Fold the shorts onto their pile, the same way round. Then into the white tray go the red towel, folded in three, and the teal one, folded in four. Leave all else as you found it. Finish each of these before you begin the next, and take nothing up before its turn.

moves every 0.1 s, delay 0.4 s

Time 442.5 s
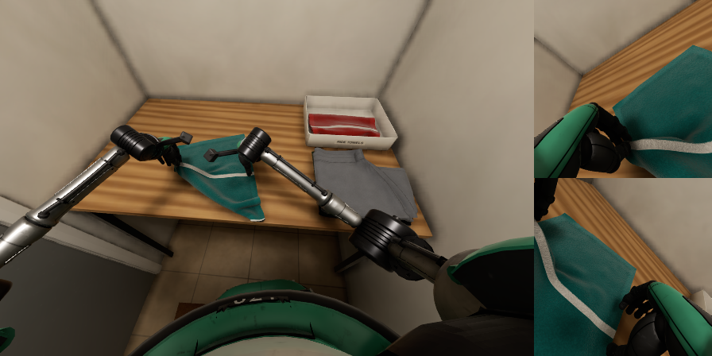C553 R480614353500600504476496597052t514514624i521580625m504581626r487581622l472583609e551590284 L422611354499600504526504404000t515454622i521442626m505445625r487450621l472448609e383572255 E493549

R498503502
R497504503
R496504503
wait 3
R499504502500501501500
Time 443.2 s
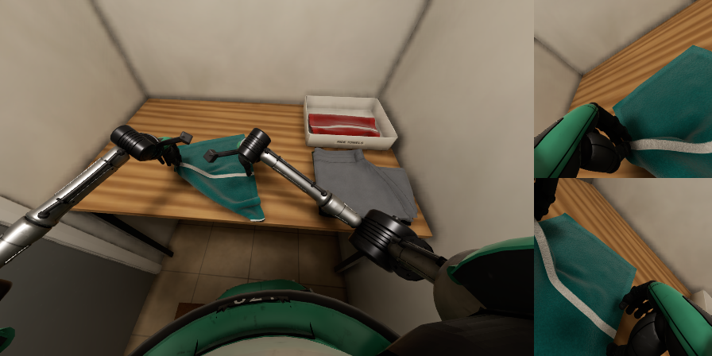C553 R480615353500600504476496597052t514514624i521580625m504581626r487581622l472583609e551590283 L422611354499600504526504404000t515454622i521442626m505445625r487450621l472448609e383572255 E493549

R499506502
R499509503500502500500
R499511503t501499500r500501500l500501500
R499513503499502500500
R499514504499503500500t500499500i500501500m500501500
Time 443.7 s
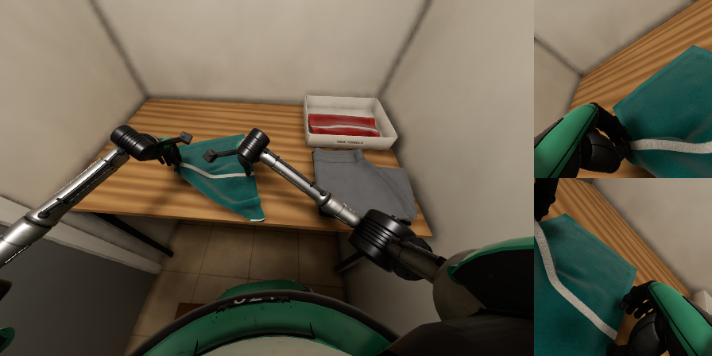C553 R480615354499600505476495597052t514514624i521580625m504581626r487581622l472583609e551590283 L422611354499600504526504404000t515454622i521442626m505445625r487450621l472448609e383572255 E493549

R499513504500503500500
R499512503500502500500
R499510503500502500500
R498507503
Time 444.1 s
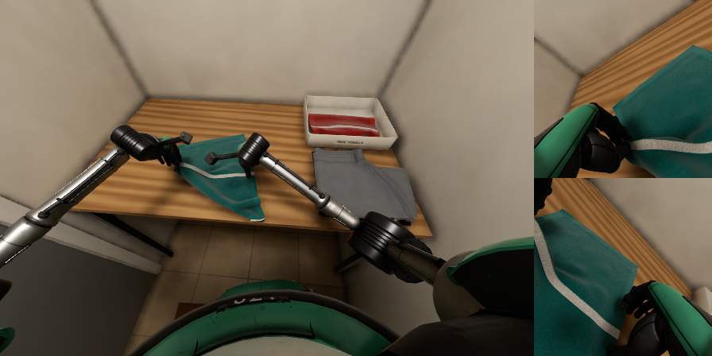C553 R480619354499600504479496598052t515513624i521580625m504581626r487581622l472583609e550590282 L422611354499600504526504404000t515454622i521442626m505445625r487450621l472448609e383572255 E493549

R498505502
hold
hold
hold
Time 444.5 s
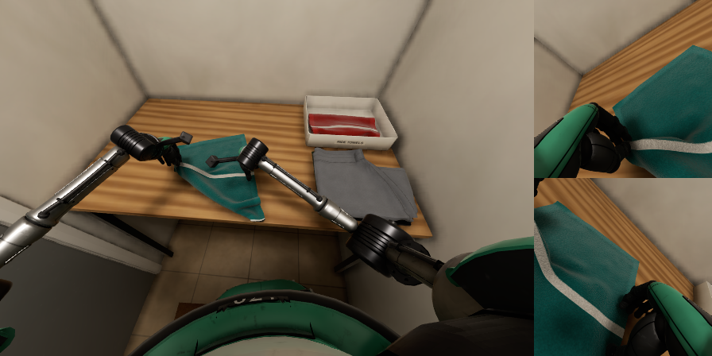C553 R480623355499600504482496598054t515513624i521581625m504581626r487582622l472584609e549591281 L422611354499600504526504404000t515454622i521442626m505445625r487450621l472448609e383572255 E493549

R499503502
R499505502
R499506502
R498506502
R498506502
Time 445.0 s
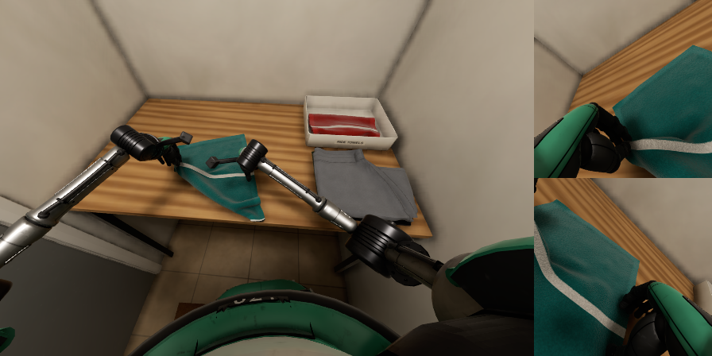C553 R480624355499600504483496598054t515513624i521581625m504581626r487582622l472584609e549591281 L422611354499600504526504404000t515454622i521442626m505445625r487450621l472448609e383572255 E493549

R498506502
R499506502
R499507501
R499507501
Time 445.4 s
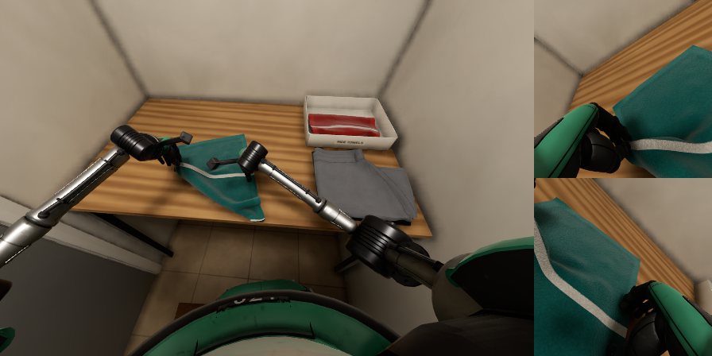C553 R480625355499600504483496598054t515513624i521581625m504581626r487582622l472584609e549591281 L422611354499600504526504404000t515454622i521442626m505445625r487450621l472448609e383572255 E493549

hold
R499507502t501499501
hold
hold
hold
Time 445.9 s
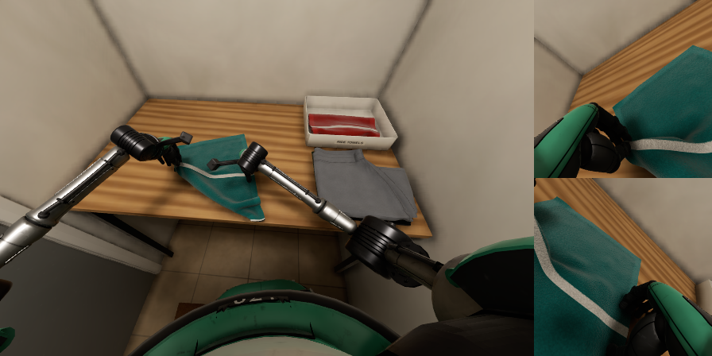C553 R480626355499600504483496598053t514513624i521581625m504582626r487582622l472584609e549592281 L422611354499600504526504404000t515454622i521442626m505445625r487450621l472448609e383572255 E493549

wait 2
Rt501503500i500498500m500499500r500495500l500495500
Rt501510499i500494500m500497499r500494500l500494500
Rt502518497i500491499m500495499
Rt502519497i500491499m500494499r500497500l500497500
R499506502t501516497i500492499m500493499r500496500l500496500
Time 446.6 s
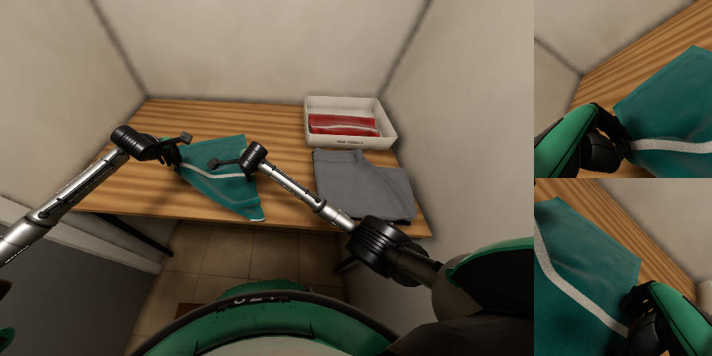C553 R480626355499600504483496598054t514513625i521581625m504581626r487581622l472583609e549591281 L422611354499600504526504404000t515454622i521442626m505445625r487450621l472448609e383572255 E493549

Rt500505500i500495500m500495500r500494500l500495500
R499506502t500499501m500496500r500494500l500494500
Rt499496502m500497501r500494500l500494500
R499506501t499496502
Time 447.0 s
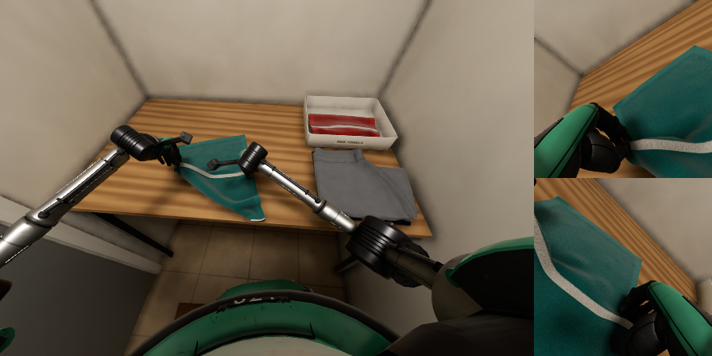C553 R480626355499600504483496598030t516529622i521572624m504576624r487575622l472577609e549592281 L422611354499600504526504404000t515454622i521442626m505445625r487450621l472448609e383572255 E493549

R499507501t499495501r500497500l500497500
Rt499495501m500498500r500497500l500497500
hold
Rt499494502i500501501m500499500r501500500l501500500
